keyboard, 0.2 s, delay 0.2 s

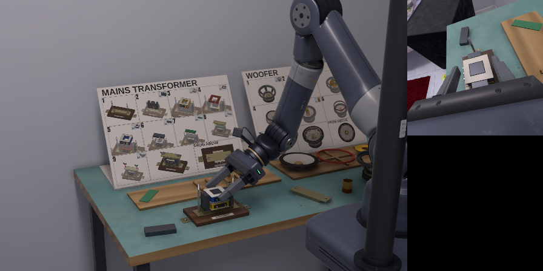R 31 622 1329, -76 55 -35, -42 -1 91, 66. Base. Camera 689, 0 33 94, 100 0 0

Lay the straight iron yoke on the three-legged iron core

> a23 r18 s16 i2 e2 l6 x5
